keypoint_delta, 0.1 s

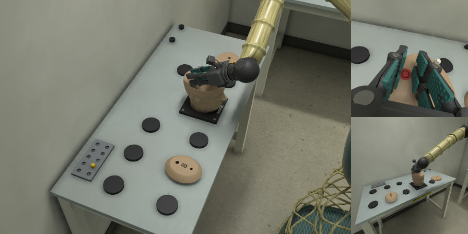R 75 955 1101, -72 53 46, 54 0 84, 20. Base. Camera 1932, 0 73 68, 100 0 0

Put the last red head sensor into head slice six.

R503496498496500493504500507 B500500500
